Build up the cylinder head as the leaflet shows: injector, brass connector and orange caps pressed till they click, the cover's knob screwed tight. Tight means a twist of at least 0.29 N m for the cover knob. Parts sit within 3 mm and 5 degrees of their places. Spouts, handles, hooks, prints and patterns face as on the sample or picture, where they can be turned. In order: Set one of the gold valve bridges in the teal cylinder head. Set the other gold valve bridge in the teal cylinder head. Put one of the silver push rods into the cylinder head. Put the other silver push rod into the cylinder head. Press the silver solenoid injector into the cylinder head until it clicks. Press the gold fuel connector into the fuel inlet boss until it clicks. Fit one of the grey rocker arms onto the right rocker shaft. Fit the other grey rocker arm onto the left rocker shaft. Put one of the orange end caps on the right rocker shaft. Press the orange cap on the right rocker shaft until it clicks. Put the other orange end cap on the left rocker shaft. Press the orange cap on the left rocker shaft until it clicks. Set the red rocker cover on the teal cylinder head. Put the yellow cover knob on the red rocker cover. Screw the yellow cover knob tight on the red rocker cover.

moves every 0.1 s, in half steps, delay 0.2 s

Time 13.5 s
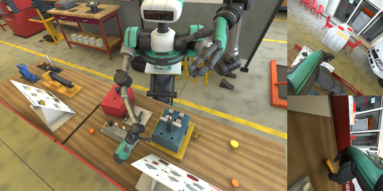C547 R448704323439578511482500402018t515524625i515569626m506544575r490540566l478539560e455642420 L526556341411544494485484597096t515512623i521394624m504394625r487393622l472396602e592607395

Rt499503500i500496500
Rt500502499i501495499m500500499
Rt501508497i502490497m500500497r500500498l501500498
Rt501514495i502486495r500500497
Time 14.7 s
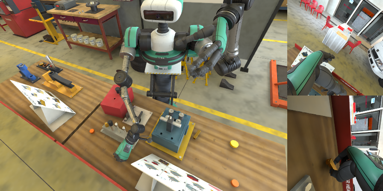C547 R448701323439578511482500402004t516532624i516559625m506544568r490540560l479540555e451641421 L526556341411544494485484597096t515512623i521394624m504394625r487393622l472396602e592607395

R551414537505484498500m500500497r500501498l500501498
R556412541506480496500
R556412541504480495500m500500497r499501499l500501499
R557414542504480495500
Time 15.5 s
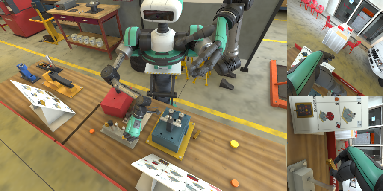C547 R467669338441581499506504400004t516533624i516559626m506544563r490541557l478541552e435634424 L526556341411544494485484598096t515512623i521394624m504394625r487393622l472396602e592607395

R574430549506472496500
R577438553504470495500
R581444554503466497500
R582454555503464499500
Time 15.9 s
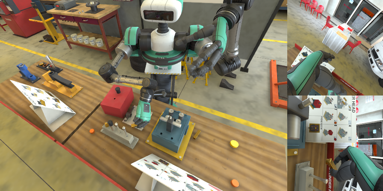C547 R484652349444582489528506404005t516533624i516559626m506545563r490542556l478542551e434629423 L526556341411544494485484598096t515512623i521394624m504394625r487393622l472396602e592607395

R582462555503464499500
R579480553501464498500
R576494550498464499500e510500495
R569512546498464499500
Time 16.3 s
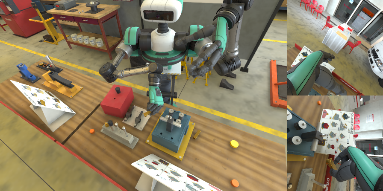C547 R501643360450583476552507415005t516533624i516559626m506545563r490542556l478542551e437627421 L526556341411544494485484598096t515512623i521394624m504394625r487393622l472396602e592607395

R562524541496462499500
R556540535492462499500
R549548528489464500500
R541556523489468500500
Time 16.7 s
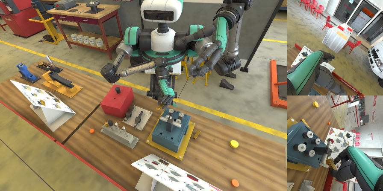C547 R516646369458582460573504432005t516533624i516559626m506545563r490542556l478542551e438630422 L526556341411544494485484598096t515512623i521394624m504394625r487393622l472396602e592607395

R533558516490474499500
R520552509494482500500
R509540505
R501522503498498499500
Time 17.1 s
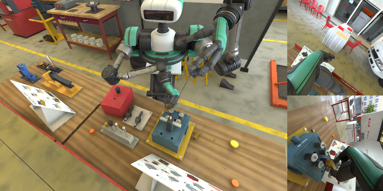C547 R524658373468578446586500449005t516533624i516559626m506545563r490542556l478542551e436637425 L526556341411544494485484597096t515512623i521394624m504394625r487393622l472396602e592607395

hold
hold
hold
hold
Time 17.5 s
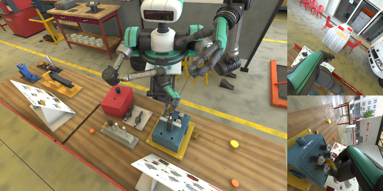C547 R525662373469577444587499451005t516533624i516559626m506545563r490542556l478542551e435638426 L526556341411544494485484598096t515512623i521394624m504394625r487393622l472396602e592607395

R501504498503498497500
R501512496504498495500
R501514496504498495500
R501512498
R500510500
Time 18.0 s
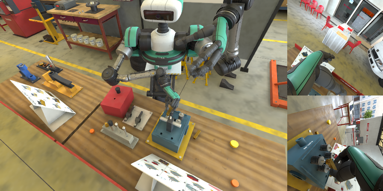C547 R525664373471579446588498452005t516533624i516559626m506545563r490542556l478542551e435639426 L526556341411544494485484598096t515512623i521394624m504394625r487393622l472396602e592607395

R499508502
R499508502e498498499
R501508503e498498499
R500504500
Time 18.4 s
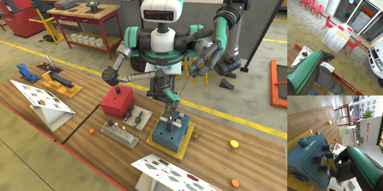C547 R525666372473580446588498452005t516533624i516559626m506545563r490542556l478542551e434640427 L526556341411544494485484597096t515512623i521394624m504394625r487393622l472396602e592607395

R500500500
hold
hold
Rt501507498i501493498
Rt501500500i500499500
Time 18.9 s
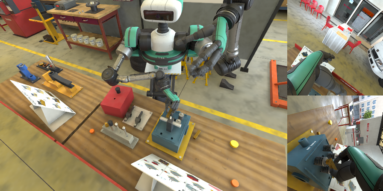C547 R525668372473580446588498452005t515533624i516559626m506545563r490542556l478542551e434640427 L526556341411544494485484598096t515512623i521394624m504394625r487393622l472396602e592607395

Rt500499500i500501500
Rt500498500i500502500
Rt500498500i500502500
Rt500497500i500503500
R500498500t500497500
Rt500499500i500503500m500499505r500500503l501498502
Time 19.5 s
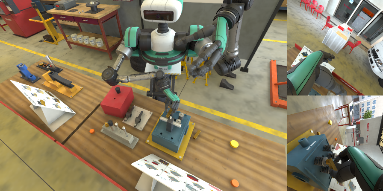C547 R525668372473580446588498452009t515530624i516562626m506545563r490542556l478542551e434640427 L526556341411544494485484597096t515512623i521394624m504394625r487393622l472396602e592607395

Ri499502500m500500505r500499504l500499503
Rm500499505r500498507l501498506
Rm500498505
Rm500498505r500499504l500500502
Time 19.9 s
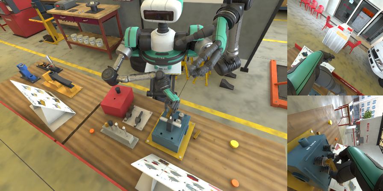C547 R525667372473580446588498452012t515528624i515565626m506545567r490541559l478540553e434640427 L526556341411544494485484598096t515512623i521394624m504394625r487393622l472396602e592607395

Rm500500505r500500502l500500502
Rm500500502r500500502
Rm500501502r500500502
Rl500500501 Lm500501500
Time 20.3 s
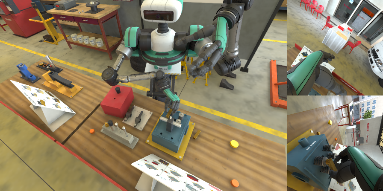C547 R525667372473580446588498452011t515528624i515566626m507543573r490540564l478540557e434640427 L526556341411544494485484598096t515512623i521394624m504394625r487393622l472396602e592607395

Rl500500501 Li498500500m500515500r500508501l500501501
Li496500500m500547485r500538496l502520507
Li495500500m501556465r502563471l505552499
Li496500500m502544453r502555450l507563472
Lm502519463r502530454l505543453
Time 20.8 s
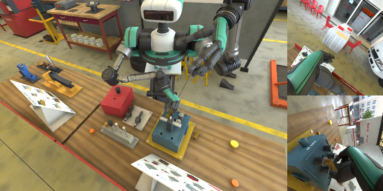C547 R525667372473580446588498452011t515528624i515566626m507544574r490540566l478539559e434640427 L526556341411544494485484597087t515512623i518395624m504425620r487417622l473406607e592607395

Lr501507474l502516460
Lm501501493r501501493l500500480
Lr501500498l501500497
R501490503 Lr500499495l501500497
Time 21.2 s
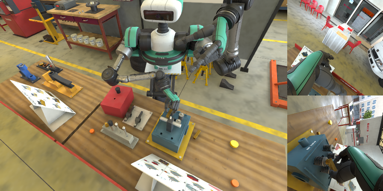C547 R525667372473580446588498452011t515528624i515566626m507544574r490540566l478539559e434640427 L526556341411544494485484597072t515512623i515395624m506456576r490461571l478461564e592607395

R502474505
R500460506503502497500 Lr500500498l500500498
R492454506507506492500 Lr500500499l500500499
R482458504512512485500
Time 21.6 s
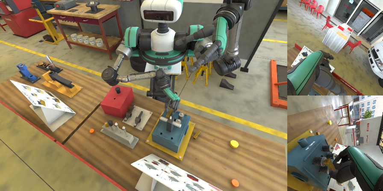C547 R525664373473580446588498452011t515528624i515566626m507544574r490540566l478539559e434638426 L526556341411544494485484597072t515512623i515395624m507456574r490460567l479461560e592607395

R470470502514516477500
R463482497518520474500
R459490496519520475500
R460492494519520475500
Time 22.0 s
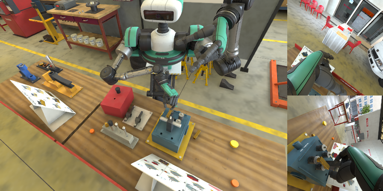C547 R521657374479587456582491444011t515528624i515566626m507544574r490540566l478539559e430638429 L526556341411544494485484598072t515512623i515395624m507456574r490460566l479461560e592607395

R462492495519520475500
R462492495518520474500
R461494497518520474500
R459494496519518475500
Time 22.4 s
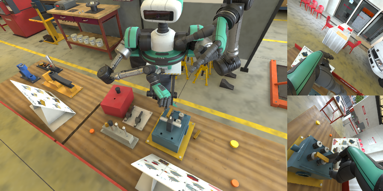C547 R514655373489595470573487432011t515528624i515566626m507544574r490540566l478539559e425640433 L526556341411544494485484598072t515512623i515395624m507456574r490460566l479461560e592607395

R459492496519518475500
R459492496519520477500
R459494496519520477500
R459494496518520474500e474498531
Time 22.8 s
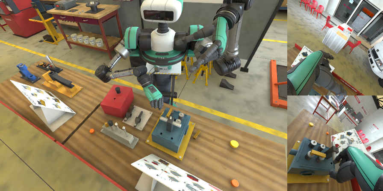C547 R505654373506599486558485420011t515528624i515566626m507544574r490540566l478539559e418641441 L526556341411544494485484598072t515512623i515395624m507456574r490460566l479461560e592607395

R461494497518520474500
R459494496519520475500
R459494496519518475500
R459494496519518475500
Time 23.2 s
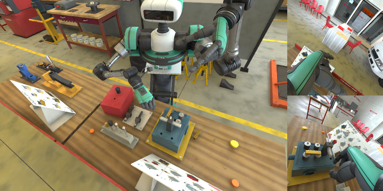C547 R497653373523597497543487410011t515528624i515566626m507544574r490540566l478539559e413641447 L526556341411544494485484598072t515512623i515395624m507456574r490460566l479461560e592607395

R460494499518520474500
R462496499517520476500
R465498498516518478500
R471496498513514481500
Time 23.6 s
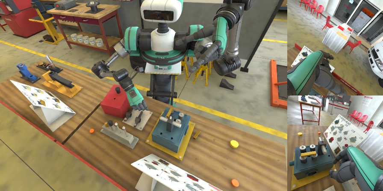C547 R490651372539592505530492405011t515528624i515566626m507544574r490540566l478539559e410642452 L526556341411544494485484597072t515512623i515395624m507456574r490460566l479461560e592607395

R479498499511510487500
R487498500506506494500
hold
hold
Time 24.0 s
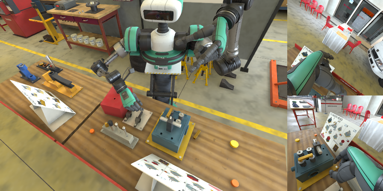C547 R484651372553584509518500402011t515528624i515566626m507544574r490540566l478539559e407642457 L526556341411544494485484598072t515512623i515395624m507456574r490460566l479461560e592607395

hold
R500500500
hold
L500502500
L503508499497504497500
L503516497496506492500
L506526496494510487500
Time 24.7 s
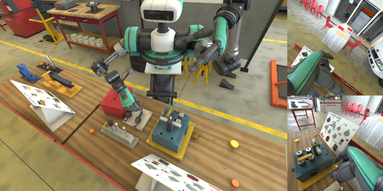C547 R483651372553584509518500402011t515528624i515566626m507544574r490540566l478539559e407642457 L526556341411545494485484598072t515512623i515395624m507456574r490460566l479461560e592608395

L508536494491514484500
L508544494488518481500
L511552493486522478500
L515562493485526476500
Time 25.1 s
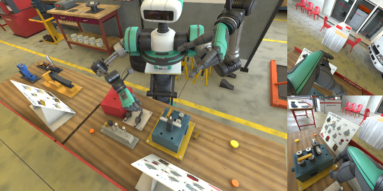C547 R483651372553584509518500402011t515528624i515566626m507544574r490540566l478539559e407642457 L527563340415553499492491599072t515512623i515395624m507456574r490460566l479461560e594611395

L517570493482528472500
L518576496481532470500
L523582495479536469500
L527588497477540469500
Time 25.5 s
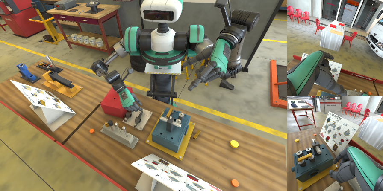C547 R483651372553584509518500402011t515528624i515566626m507544574r490540566l478539559e407642457 L531577339427568506511503599072t515512623i515395624m507456574r490460566l479461560e599618397

L530592500475542468500
L531596502473546469500
L534598506473550469500e534536523
L536600506470552470500e536532523
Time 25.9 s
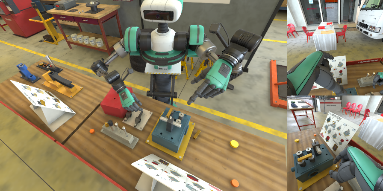C547 R483651372553584509518500402011t515528624i515566626m507544574r490540566l478539559e407642457 L537597339448585511541514590072t515512623i515395624m507456574r490460566l479461560e604626400

L537598509470554472500e535534527
L538598511469554474500e532536528
L538596513468556478500e534532531
L537594515469558480500e534528531
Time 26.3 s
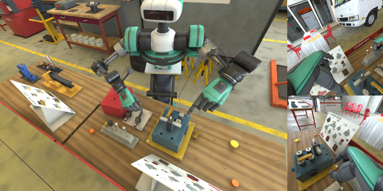C547 R483651372553584509518500402011t515528624i515566626m507544574r490540566l478539559e407642457 L546619340470595506575519564072t515512623i515395624m507456574r490460566l479461560e612634406

L537590515470556483500e531524532
L534586516469556485500e529524532
L531582520468556489500e528520533
L529578521469554491500e528518533
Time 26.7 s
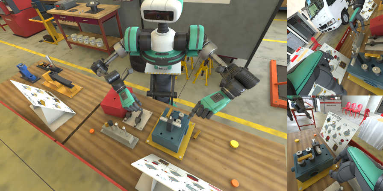C547 R483651372553584509518500402011t515528624i515566626m507544574r490540566l478539559e407642457 L554639342484598493595518524072t515512623i515395624m507456574r490460566l479461560e619640413

L528568523470550494500e527512531
L525566524474548495500e525512530
L522558523475546498500e522508527
L518554521475542500500e520506526
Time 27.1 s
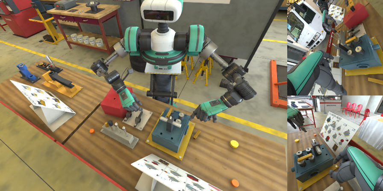C547 R483651372553584509518500402011t515528624i515566626m507544574r490540566l478539559e407642457 L560655346484596476598512483072t515512623i515395624m507456574r490460566l479461560e625643420

L516548521477538500500e519504526
L514540520480534502500e517502523
L512536519482532502500e515500518
L511530517484528503500e513500517
